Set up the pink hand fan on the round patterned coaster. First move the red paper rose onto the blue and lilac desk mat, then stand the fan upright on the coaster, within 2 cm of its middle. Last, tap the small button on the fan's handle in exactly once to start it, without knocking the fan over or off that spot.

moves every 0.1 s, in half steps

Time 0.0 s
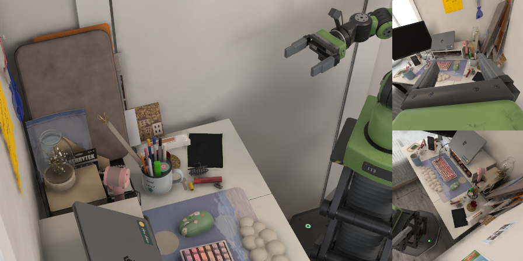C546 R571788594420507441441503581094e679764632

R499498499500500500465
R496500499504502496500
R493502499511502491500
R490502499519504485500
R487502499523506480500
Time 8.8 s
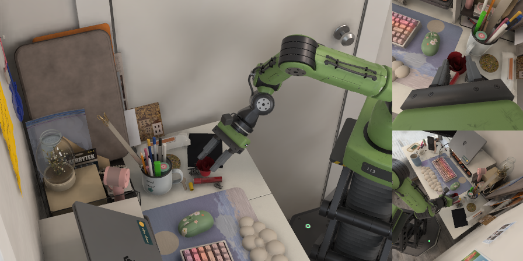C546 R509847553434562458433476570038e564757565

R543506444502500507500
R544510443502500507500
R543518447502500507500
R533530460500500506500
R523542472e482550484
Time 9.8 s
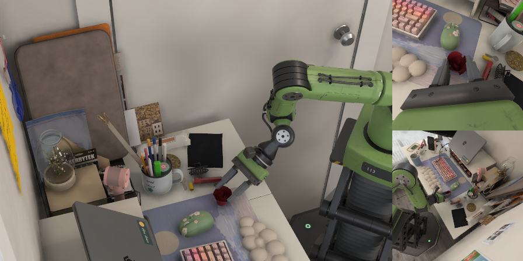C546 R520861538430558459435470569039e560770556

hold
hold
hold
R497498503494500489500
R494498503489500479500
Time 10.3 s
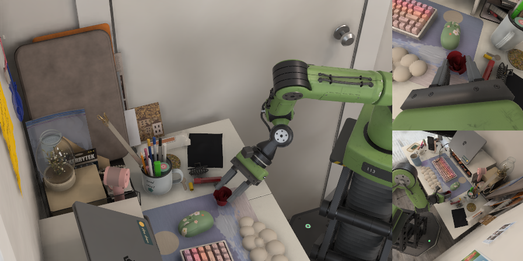C546 R520861538432559458434473570039e560770556

R493500505487500475500
R495500506488500478500
R497498506492500485500
hold
hold
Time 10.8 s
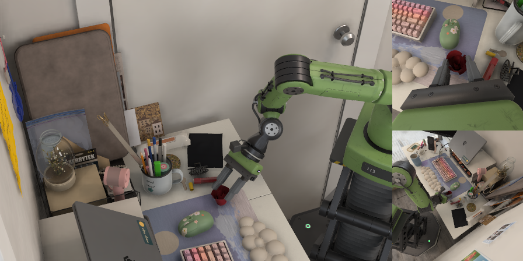C546 R518862539442566452431490571039e561767557

hold
R501498501500500500531
hold
hold
hold
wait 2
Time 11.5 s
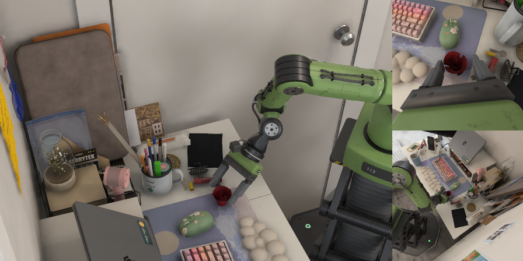C546 R518862539442566452431490571067e561767557

hold
hold
R504484501
R510460507
R503438508496506502500
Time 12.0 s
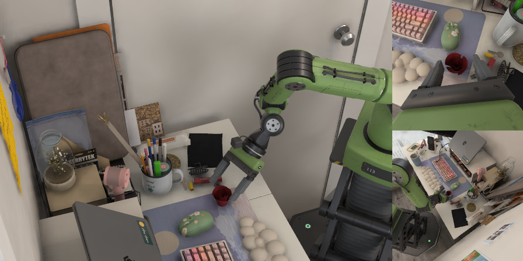C546 R519857540441566453431490572070e562763558

R483424504492514503500
R462428495489524503500
R443444486485530502500e525468455
R434456481483532504500
R434460481483532504500
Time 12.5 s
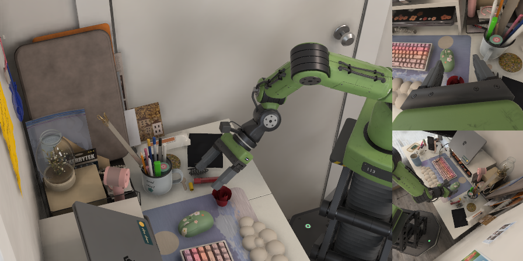C546 R506841537429559460450499587070e569752550

R440462483483530504500
R448468486486526504500e514488475
R461478489489522503500e506484514
R471482493492516503500e497478557
R476482497493512502500e494482578
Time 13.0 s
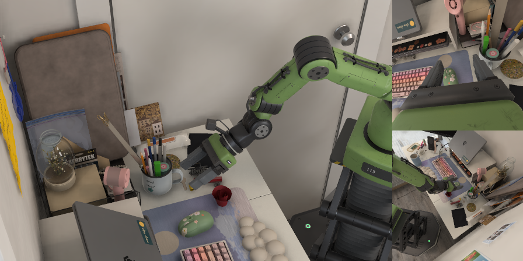C546 R494835533421553469468509594070e571748551

R474478496494512503500e491492578
R474482493493514502500e488506576
R470478489493514502500e487516571
R465478488490516502500e482532567
R460470485489520503500e477546558
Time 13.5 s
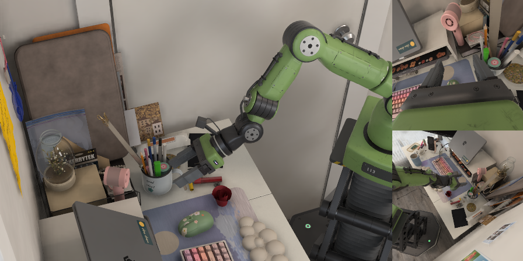C546 R485830531416549476482515597070e568751571

R451464485486526504500e474556541
R441458482483530504500e470566516
R438460482482532505500e471566487
R440462483483532504500e477558463
R450466484486526504500e484544453
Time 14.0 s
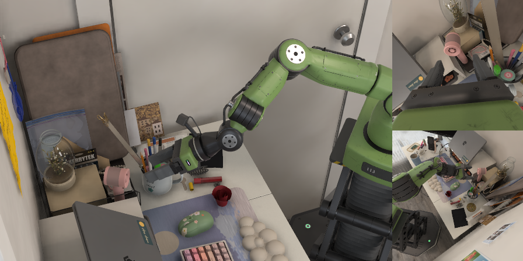C546 R470822527411545492506528596070e561767572

R461472486489522503500e491534454
R475480488492514503500e494524465
R491488495e496510483
hold
hold
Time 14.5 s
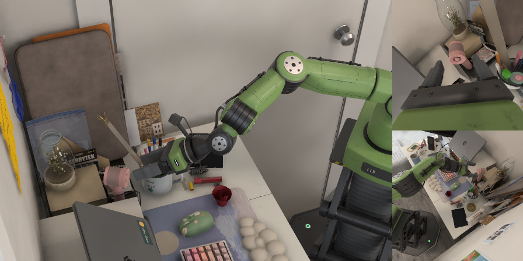C546 R464818525410544499516534593070e559772566

hold
hold
R504496498
R504496498
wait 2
R487504499e495518493
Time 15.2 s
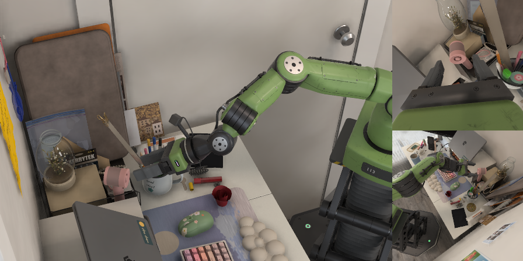C546 R464818525410544499515534593070e559772566

R469510499500500503500e491538486
R457518499e490550478
R452522500500500503500e496550466
R455522499500500503500e498546455
R460516499
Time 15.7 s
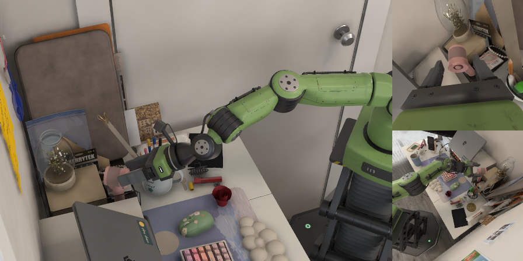C546 R454823525410543499515534593070e558783558

R469512499500500503500
R476508500
hold
hold
hold
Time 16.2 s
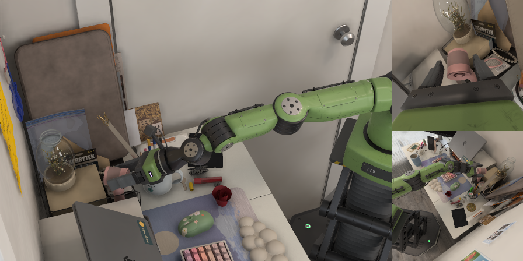C546 R447826524409542499515534593070e559790547

hold
hold
hold
R501496501500500500496
hold
hold
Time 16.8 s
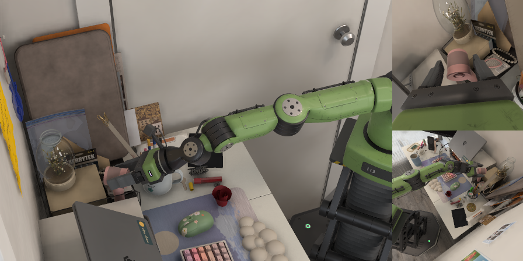C546 R447826524409542499515534593070e560790546

hold
R504498501499500501496
hold
R503496503500500500496
hold
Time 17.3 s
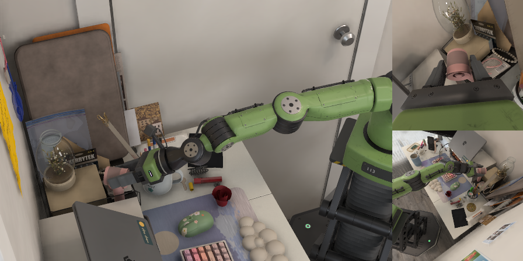C546 R447826524409541499515535593058e559790547

R503496500500500500496
hold
R503496500500500500496
hold
R504496501501500501496
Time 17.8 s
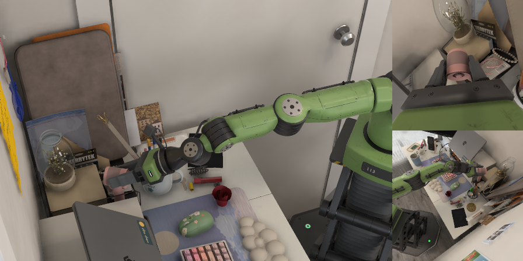C546 R447826524409542499515534593050e560790546

R503496503
R502486504
R502468504
R503442508
R506422511
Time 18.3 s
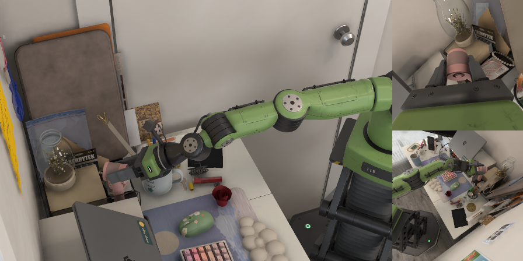C546 R447820525409541499515534593050e559786548

R513410512
R520406513499498499500
R530424514
R542456516500496500500
R550482516499492501500
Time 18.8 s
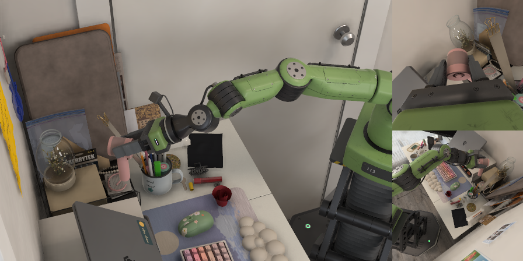C546 R453801528409541498513534593050e560770561

R557496517499490501500
R566504519500490500500
R576504520501490499500e514492589
R582506529500488500500
R585510540500488500500
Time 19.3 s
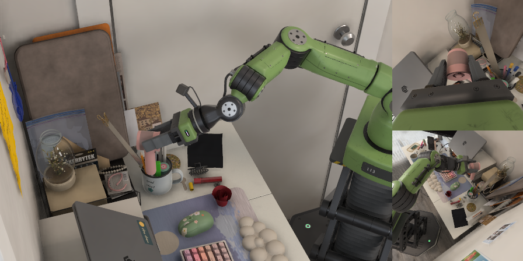C546 R471802534409541489504534594050e563765585

R583520554499488499500
R574528567499490499500
R558536579500492500500
R544544588e546538598
R524550592499506499500
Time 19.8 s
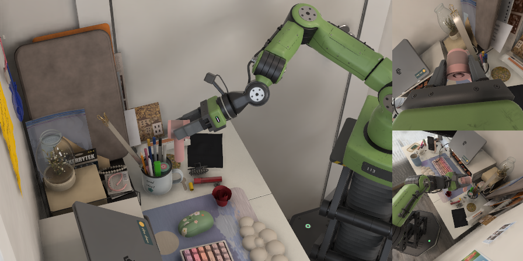C546 R487809550410541482497534594050e574767612

R506556592499518499500
R491554581500528500500
R482552565500536500500e482540490
R474548552500538500500e468556473
R471544544501538501500e463568464
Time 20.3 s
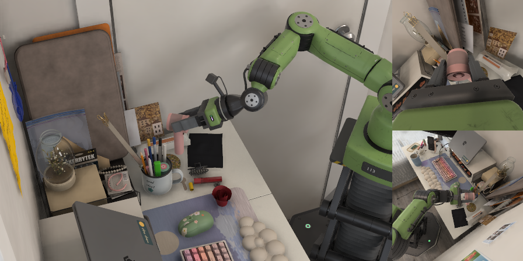C546 R485825573409541505521534592050e573780615

R473546535501536501500e464580459
R477548525499532501500e471582460
R481546515500526500500e477578463
R487538505500518500500e486562471
R493528499500510500500e495542482
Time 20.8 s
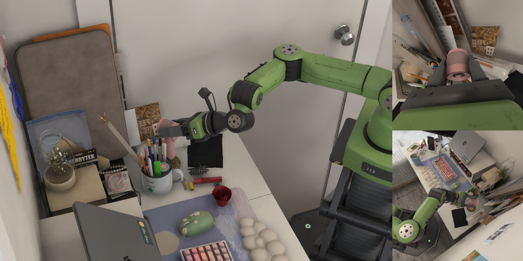C546 R479836579413541527542534584050e567799606

R497518497e500524492
R500510497499502501500e501514496
hold
hold
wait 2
R501498501
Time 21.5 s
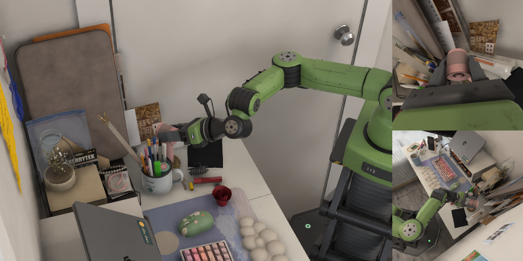C546 R478840578414541530545535582050e566803605

Re503508500
R503500500
R503502500e504514501
Re504510501
R501498499e499498499
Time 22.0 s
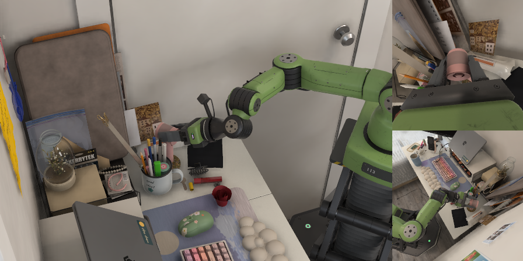C546 R479841578414541530545535582050e567805605

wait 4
R501498501
R501498501500500500511
hold
hold
hold
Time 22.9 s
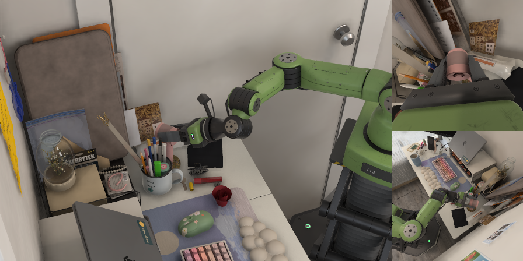C546 R478841578414541530545535582052e567804605

hold
hold
R504494498
R514482496503498500500e504520504
R528468496503496500500e512538505
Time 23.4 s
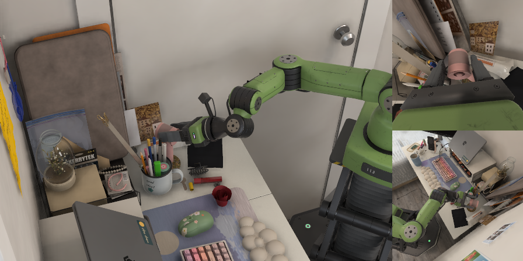C546 R479839578414541530545534583061e567806605

R538458497503492500500e510534504
R540456498503488500500
R531472501506482500500
R520490505508476500500
R514498505508474500500
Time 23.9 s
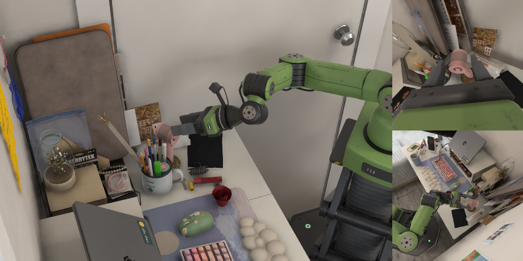C546 R488832578410540518531529591061e572810612

R513502504507474498500
R513506501508470500500
R514506502508468500500
R514508505510466498500
R510510504511464499500
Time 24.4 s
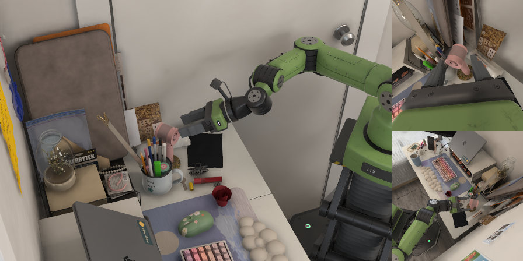C546 R490834579409541498508522597061e584806627

R506514505511462499500
R503516506511462499500
R499520507510464501500
R496524507508464500500
R495526509510464498500
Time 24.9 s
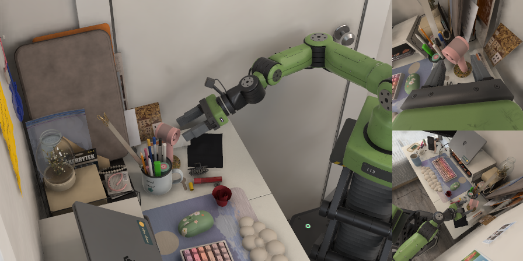C546 R490841581415543470472511595061e593808633

R495526509511464499500
R495526509511464499500
R495526509511464499500
R496526507510466498500
R497522506510470498500
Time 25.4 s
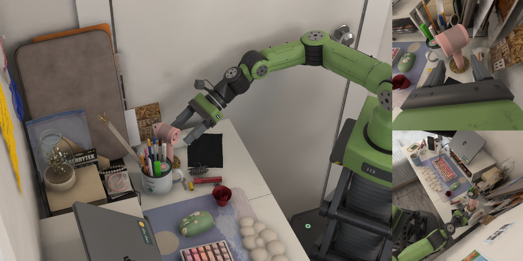C546 R488848584429548449443502582061e590805632

R497516506507476498500
R499512504506482500500
R500504500503490500500
R501500499
hold
hold
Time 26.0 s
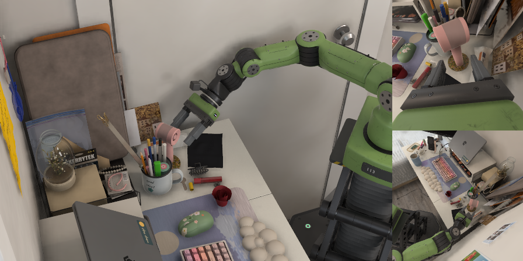C546 R488851584435550443434500575061e586803629

hold
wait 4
R491502489500500500487
R481508480
R473512473
R470510473
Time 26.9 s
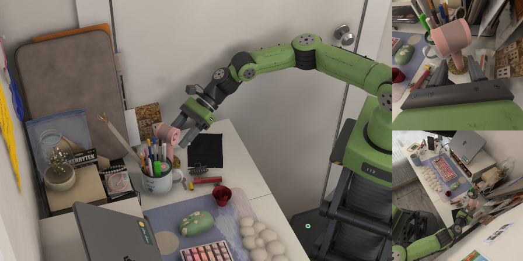C546 R484853581435550443434500575048e582804626

R476508476
R484506482
R491502492
hold
R501498499
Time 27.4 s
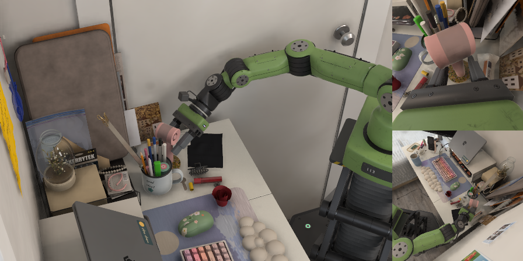C546 R480855577435550443434500575048e578805621

hold
R503498500501500501497
hold
R500496500
hold
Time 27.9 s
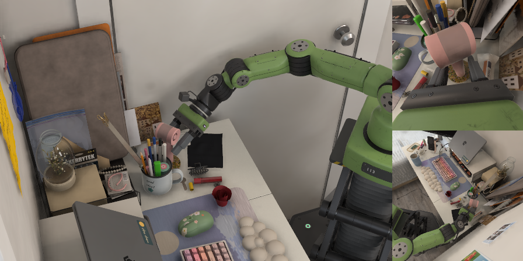C546 R480855577435550443434499575048e578805621

hold
R503498500500500500497
hold
R503498500499500501497
hold
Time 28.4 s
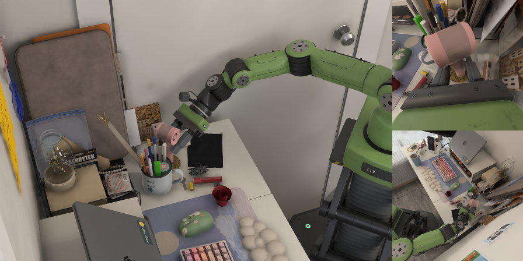C546 R480855577435550443434500575039e578805621

R501496499500500500497
hold
R501498499500500500497
hold
R501498501500500500497
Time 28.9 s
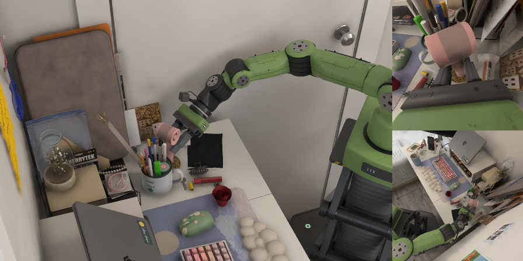C546 R480855577435550443434500575033e578805621

hold
R501496499500500500497
hold
R501498499500500500497
hold
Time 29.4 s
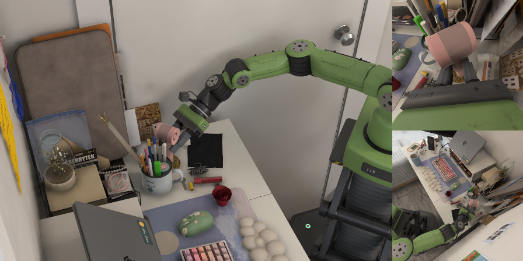C546 R480855577435550443434500575027e578805621

hold
hold
hold
R501498499500500500497
hold
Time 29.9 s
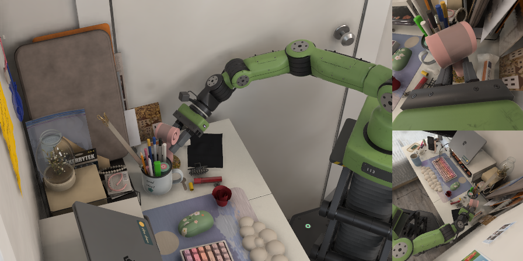C546 R480855577435550443434500575027e578805621

hold
R501498499500500500523
hold
hold
hold
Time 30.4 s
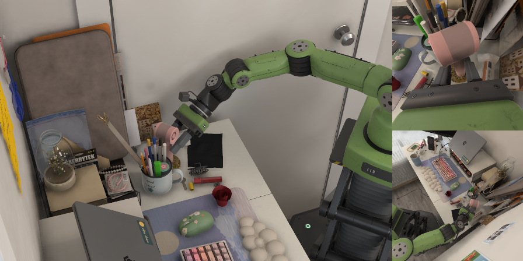C546 R480855577435550443434500575041e578805621

hold
R503496500
R504494504
R516488515
R532482524
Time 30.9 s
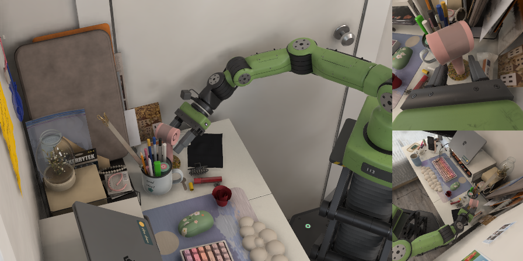C546 R482853579435550443434500575050e580805623

R550472534501500499500e543490545
R558460537503498497500e553476548
R562450530504498496500
R562446518505498494500
R553450510505498494500
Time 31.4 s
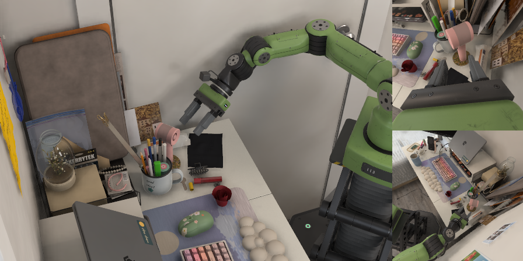C546 R497842587437554445434499575050e593797635

R540462507504498493500
R523476502
hold
hold
hold
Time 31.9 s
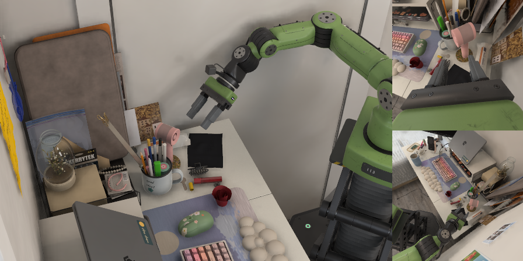C546 R501838588439556445433500574050e596792637

hold
hold
hold
hold
hold
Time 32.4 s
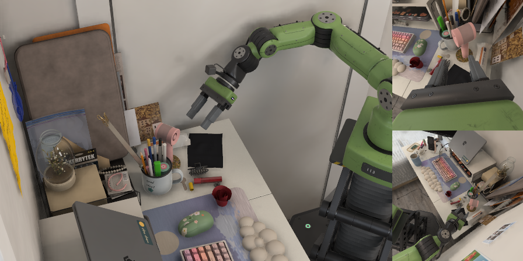C546 R501839587439556445433500574050e596792637

hold
hold
hold
hold
hold
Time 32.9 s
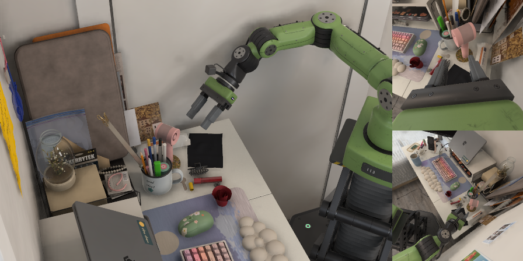C546 R501839587439556445433500574050e596792637

hold
hold
hold
hold
hold
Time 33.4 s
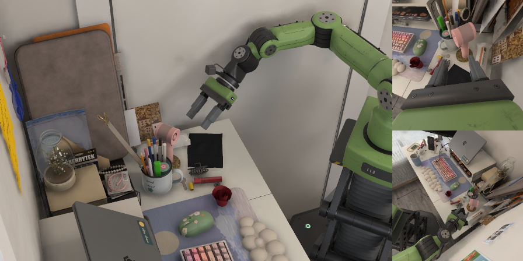C546 R501839587439556445433500574050e596792637

hold
hold
hold
hold
hold
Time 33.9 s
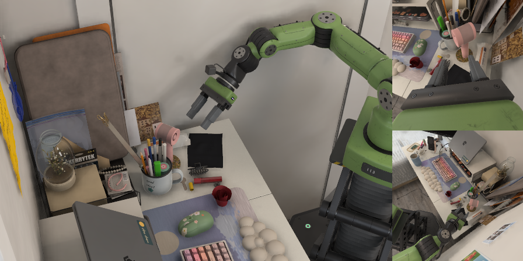C546 R501839587439556445433500574050e596792637

hold
hold
hold
hold
hold
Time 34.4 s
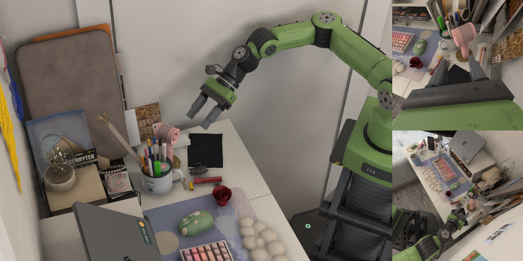C546 R501839587439556445433500574050e596792637

hold
hold
hold
hold
hold
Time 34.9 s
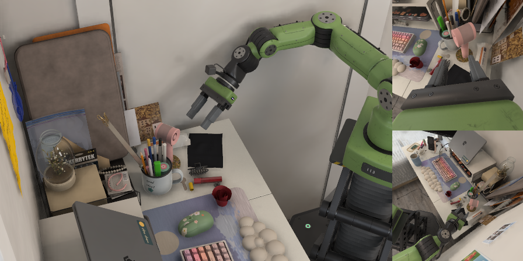C546 R501839587439556445433500574050e596792637

hold
hold
hold
hold
hold
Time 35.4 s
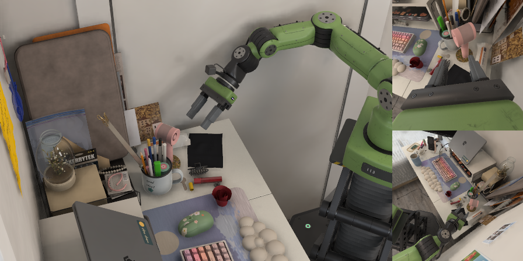C546 R501839587439556445433500574050e596792637

hold
hold
hold
hold
hold
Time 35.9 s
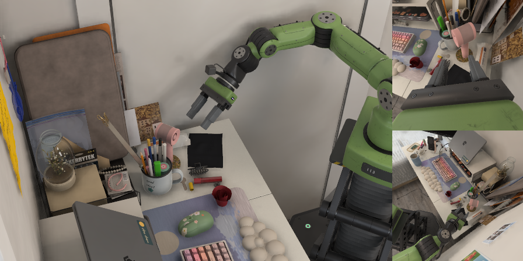C546 R501839587439556445433500574050e596792637

hold
hold
hold
hold
hold
